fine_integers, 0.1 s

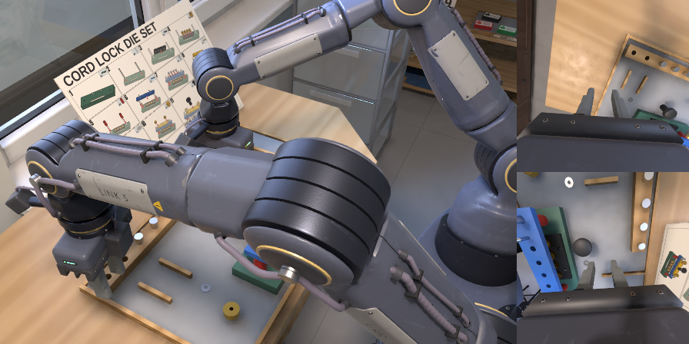R 525 -1 113, 0 0 -100, 100 -1 0, 29. L 530 293 161, 0 0 -100, 24 -97 0, 32. Base. Camera 147 561 740, 35 -65 -67, -88 -47 0
52500,-133,11258,-22285,-22090,-13,2886,52978,29309,16082,-31167,-3822,16,3187,0,0,0

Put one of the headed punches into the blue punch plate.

58710,832,10970,-22317,-22116,-98,2886,52976,29311,16076,-31178,-3821,29,3187,10,19,5
